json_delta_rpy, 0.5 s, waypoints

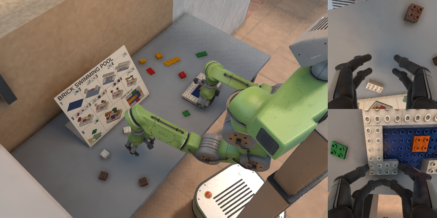R 430 8 24, 2 1 -100, 39 -92 0, 56, tips 19 -33 146, 18 39 146, -18 5 139, -18 -5 139. L 369 428 70, 0 0 -100, -9 100 0, 50, tips 19 33 146, 18 -33 146, -18 -33 146, -18 33 147. Base. Camera -191 667 1249, 48 -31 -82, -54 -84 0

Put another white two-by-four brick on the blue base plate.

{"right": {"position": {"x": -2.5, "y": -1.2, "z": -5.6}, "rotation": {"roll": -0.3, "pitch": 1.0, "yaw": 0.0}, "grip": 0.33, "thumb": {"thumb_x": 0.0, "thumb_y": 40.6, "thumb_z": -16.6}, "index": {"index_x": 0.0, "index_y": -58.5, "index_z": -27.7}, "middle": {"middle_x": 0.0, "middle_y": -24.2, "middle_z": -16.5}, "ring": {"ring_x": 0.0, "ring_y": 23.9, "ring_z": -15.4}}, "left": {"position": {"x": 0.4, "y": 0.1, "z": 0.0}, "thumb": {"thumb_x": 0.0, "thumb_y": 0.0, "thumb_z": -0.3}, "index": {"index_x": 0.0, "index_y": -0.3, "index_z": 0.1}, "middle": {"middle_x": 0.0, "middle_y": -0.3, "middle_z": 0.0}, "ring": {"ring_x": 0.0, "ring_y": 0.1, "ring_z": -0.7}}}
